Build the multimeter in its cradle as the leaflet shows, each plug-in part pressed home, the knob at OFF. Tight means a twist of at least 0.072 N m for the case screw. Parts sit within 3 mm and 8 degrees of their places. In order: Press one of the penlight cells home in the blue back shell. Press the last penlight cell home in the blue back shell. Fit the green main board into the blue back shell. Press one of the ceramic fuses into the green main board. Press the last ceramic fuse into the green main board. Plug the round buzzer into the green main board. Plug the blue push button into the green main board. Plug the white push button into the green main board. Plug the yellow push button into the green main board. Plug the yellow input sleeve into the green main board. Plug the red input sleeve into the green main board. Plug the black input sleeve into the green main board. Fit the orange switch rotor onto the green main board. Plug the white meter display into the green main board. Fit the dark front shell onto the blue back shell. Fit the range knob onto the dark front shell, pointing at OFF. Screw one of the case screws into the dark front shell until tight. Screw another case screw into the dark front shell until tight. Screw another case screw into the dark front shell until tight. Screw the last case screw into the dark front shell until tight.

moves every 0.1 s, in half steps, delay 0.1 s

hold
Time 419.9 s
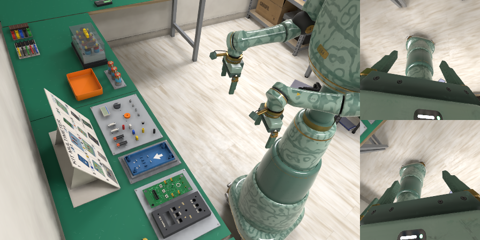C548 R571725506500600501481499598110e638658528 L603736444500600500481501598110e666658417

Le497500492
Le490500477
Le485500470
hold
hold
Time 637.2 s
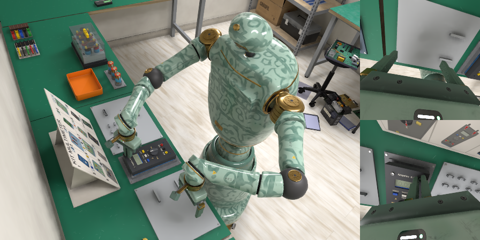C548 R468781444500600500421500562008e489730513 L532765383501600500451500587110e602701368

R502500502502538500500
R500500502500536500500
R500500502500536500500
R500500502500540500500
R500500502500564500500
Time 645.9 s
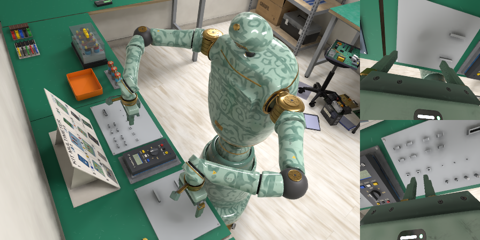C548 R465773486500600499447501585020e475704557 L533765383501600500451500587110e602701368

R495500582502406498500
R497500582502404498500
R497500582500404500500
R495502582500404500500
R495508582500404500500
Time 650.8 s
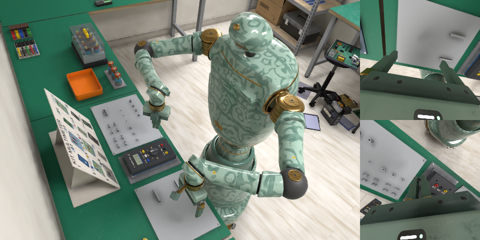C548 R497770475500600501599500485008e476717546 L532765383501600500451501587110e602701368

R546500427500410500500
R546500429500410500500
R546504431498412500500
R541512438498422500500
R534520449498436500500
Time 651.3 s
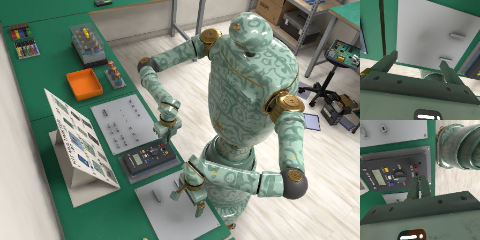C548 R509771455500600501577500564008e482724524 L533765383501600500451501587110e602701368

R522524468500458500500
R510524485500480500500
R504514496498492500500
R500504500
Re502508500
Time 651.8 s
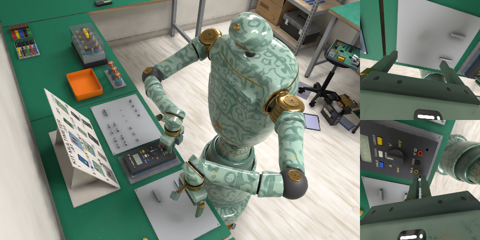C548 R513776449500600500556500583008e488730516 L532765383501600500451500587110e602701368

hold
hold
hold
hold
R502506500
R502512500
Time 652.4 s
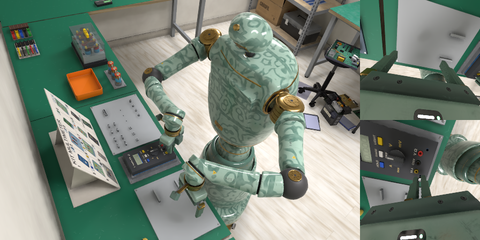C548 R513776449500600500557500582008e488731516 L533765383501600500451500587110e602701368

R502514502
R500512502
R500510500
R500508500
hold
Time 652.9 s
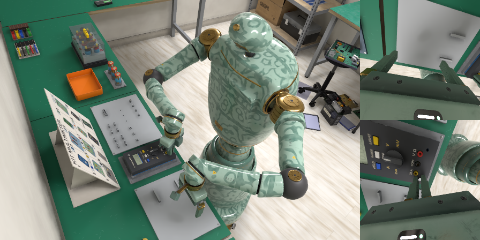C548 R513780449500600500557500582008e489734516 L533765383501600500451500587110e602701368

hold
R502502500500518500500
R502500500500542500500
R502500500500572500500
R502500500500596500500
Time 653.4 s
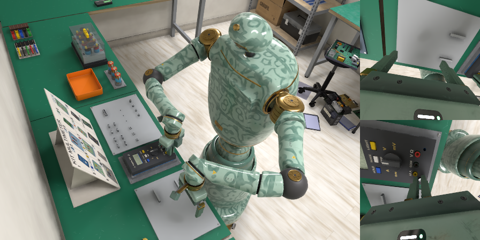C548 R513780449500600500568500573008e489733516 L532765383501600500451500587110e602701368

R502500500500608502500
R502500500500610502500e494480497
R500500500500610500500
R500500500498610500500
R500500500498610500500
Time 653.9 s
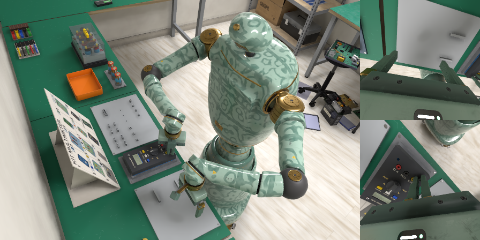C548 R513780449500600501599500484008e487727516 L533765383501600500451500587110e602701368

R500500500500610500500
R500500500500610500500
R500500500500610502500
R500500500500610502500
R500500500500610500500e496482496
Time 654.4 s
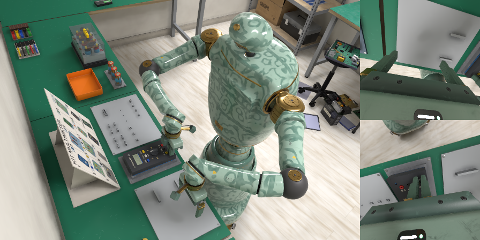C548 R513780449500600500537500407008e485720515 L533765383501600500451500587110e602701368

R500500500500610500500
R500500500500610500500
R500500502500610500500
R500500502500610500500
R500500502500610500500
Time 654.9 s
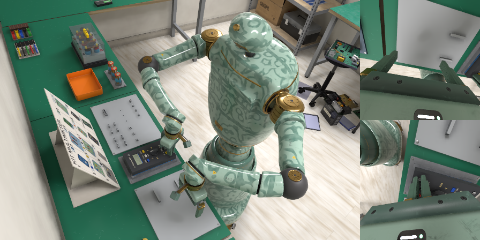C548 R513780449500600500439500421008e484713514 L533765383501600500451500587110e602701368

R500500500500612500500
R500500500500612502500
R500500500500610502500
R502500502500610500500
R502500502498610500500e503480494
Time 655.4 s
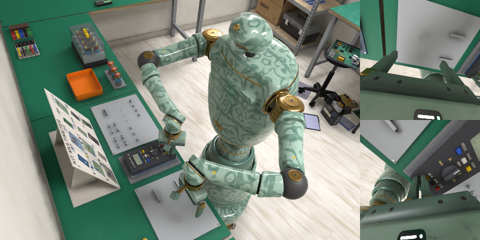C548 R513780449500600501401500513008e484706512 L533765383501600500451500587110e602701368

R502500500498610500500
R502500500500610500500
R502500500500610500500
R502500500500610500500
R502500500500610500500
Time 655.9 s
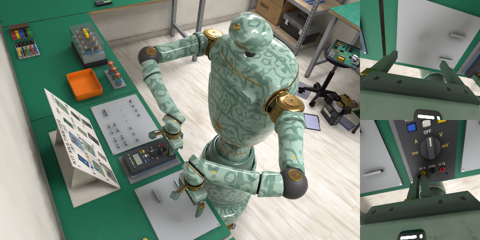C548 R513780449500600500460500592008e485699510 L532765383501600500451500587110e602701368

R500500500498608500500
R500500500498596502500
R502500500500578502500e514468485
R500500500500546500500e513470487
hold
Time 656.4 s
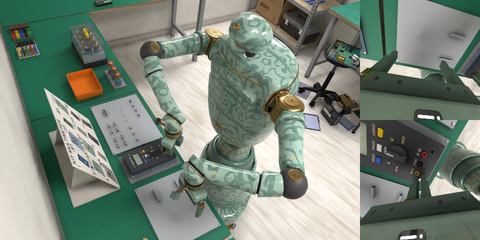C548 R513780449500600500549500587008e488690507 L533765383501600500451501587110e602701368

R500500500500502500500
hold
R500500500500496500512
R500500500500482500500
R500498500500462500500
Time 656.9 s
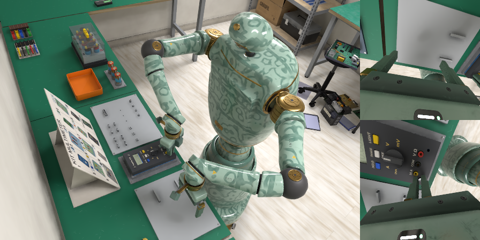C548 R513780449500600500554500584020e488688506 L533765383501600500451500587110e602701368

R500498500500432500500
R500498500500406500500
R500498500500394500500
R500498500500392500500
R500500500500392500500
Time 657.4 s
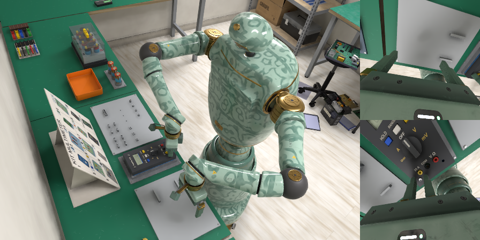C548 R513780449500600500489500599020e486694508 L533765383501600500451500587110e602701368

R500500500500390500500
R500500498500392500500
R502500498500392500500
R502498498502390500500
R504498498502390500500
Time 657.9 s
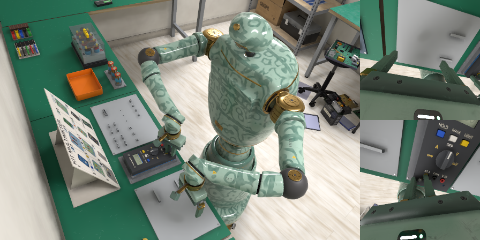C548 R513780448500600500410500543020e484702511 L533765383501600500451500587110e602701368

R504500500500392500500
R504500500500392500500
R504500500500392500500
R504500500500392500500
R504498502500392500500
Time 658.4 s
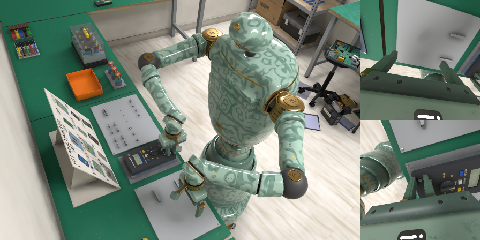C548 R513780448500600501417500445020e484709512 L533765383501600500451500587110e602701368

R504500504500392500500
R504502504500392500500
R504502504500390500500
R501502506500390500500
R499502506500394500500
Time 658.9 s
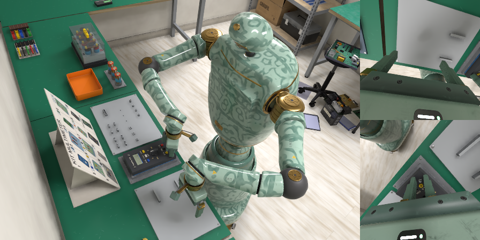C548 R514780449500600500504500400020e484716514 L533765383501600500451500587110e602701368

R499502506500406500500
R502502504500428500481
R502502500500484500500
R502500498500544500500e500498496
R502500496500582500500
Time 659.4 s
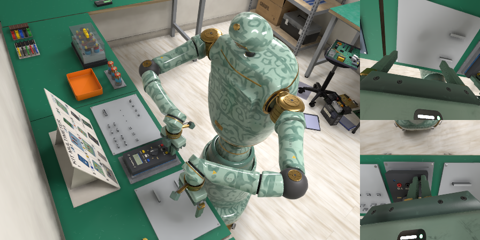C548 R514781450500600501565500424008e485720515 L533765383501600500451500587110e602701368

R502502496500598502500
R503502494500604502500
R501500494500606500500
R501500494498606500500
R498500496498598500500
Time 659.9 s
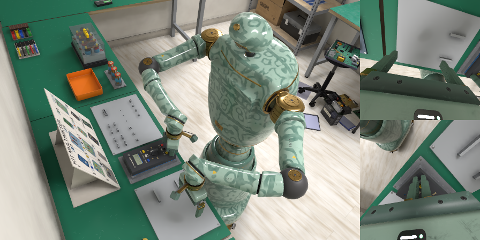C548 R514781449500600501483501402008e485715513 L533765383501600500451500587110e602701368

R498500496500574500500
R498500498500550500500
R500500498500536500500
R500500498500534500500
R498500498498534500500
